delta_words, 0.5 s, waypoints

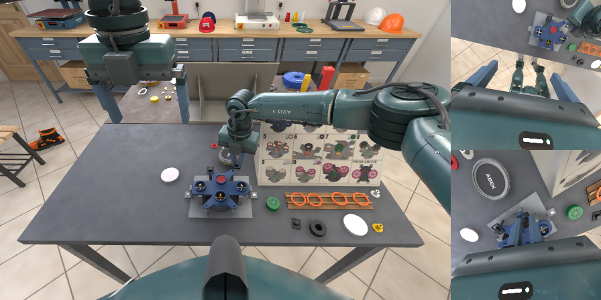R 38 466 416, 0 100 0, 93 0 -36, 14. L -130 197 285, 0 100 0, 100 0 0, 110. Base. Head 0 45. Camera 570, 0 70 71, 100 0 0

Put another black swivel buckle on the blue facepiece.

R left 14 down 19 away 3 tipaway 0 close 5 L right 0
